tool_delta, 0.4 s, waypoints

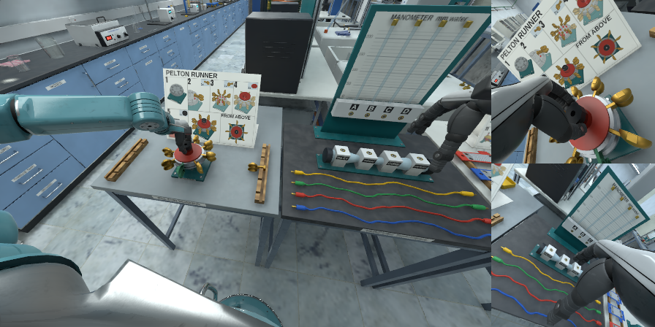R 354 217 250, 0 100 0, 34 0 94, 96, tips 15 -12 123, 21 106 124, 4 106 125. L -213 401 451, 0 100 -1, 0 -1 -100, 29, tips 15 -25 124, 21 -69 125, 4 -67 124. Base. Camera 1365, 0 74 68, 100 0 0

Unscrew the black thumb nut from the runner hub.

R499501501500500500500t500500500 L503499499501501388485t505486497i500510498m500503499 B500500500
